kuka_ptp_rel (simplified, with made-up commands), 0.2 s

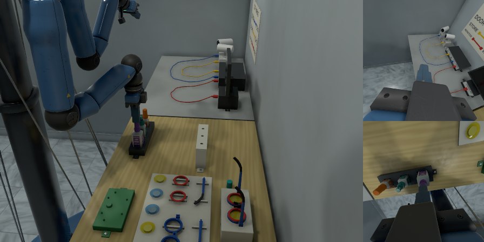R joints -45 -9 117 0 -108 62, 285 -10 146, 0 0 -100, -29 -96 0, 0. L joints 52 3 142 0 -90 0, 351 570 421, 50 65 -58, 80 -61 0, 0. Torso joints 808. Base. Camera 249 -1133 766, 16 85 -49, 98 -19 0

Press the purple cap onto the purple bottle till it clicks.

R: PTP_REL {A1 0.05, A2 0.23, A3 1.61, A4 -0.02, A5 -1.80, A6 -0.06}
R: GRIP(0.2)
L: PTP_REL {A1 0.13, A2 -0.06, A3 0.17, A4 0.12, A5 -0.07, A6 -0.05}
